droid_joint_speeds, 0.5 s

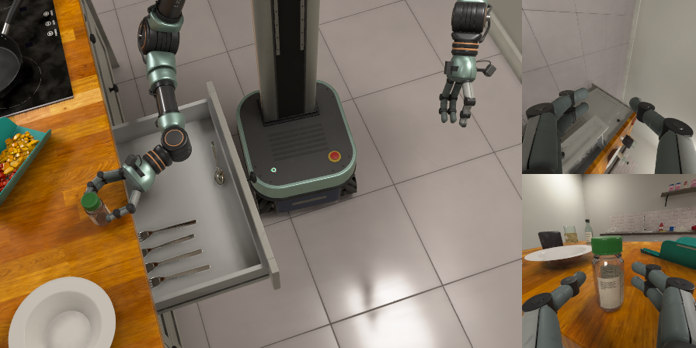R joints -5 28 93 118 61 2, 508 -598 967, 50 -86 -2, -86 -50 0, 64, tips 0 -42 145, 12 40 147, -12 40 147. L joints -9 48 132 40 -59 -151, 511 275 1017, 73 -26 -63, 66 4 75, 58, tips 0 38 146, 12 -37 147, -12 -37 147. Torso joints 745. Camera 1188 -280 2265, -46 5 -89, 21 98 -6

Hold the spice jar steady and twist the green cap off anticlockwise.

[0.00, 0.00, -0.01, -0.01, 0.00, 0.01, 0.56, 0.000, 0.009, 0.000, 0.000, -0.012, 0.000, 0.000, -0.012, 0.000, 0.00, 0.00, 0.00, 0.00, 0.00, 0.00, 0.54, 0.000, 0.000, 0.000, 0.000, 0.000, 0.000, 0.000, 0.000, 0.000, 0.000]
